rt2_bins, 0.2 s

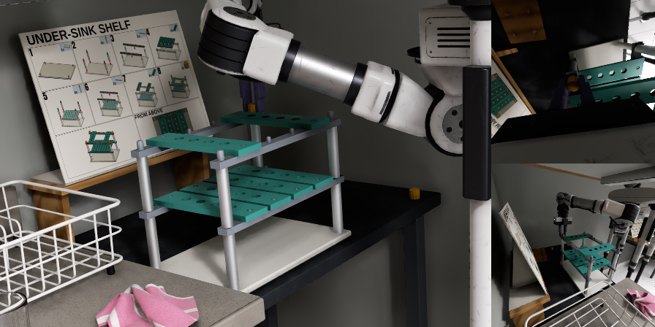R 726 -91 1114, 0 0 -100, -100 0 0, 22. Base. Camera -320 1098 1406, 65 -72 -25, -75 -65 -9

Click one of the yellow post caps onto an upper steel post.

0 128 128 128 128 128 128 172 128 128 128
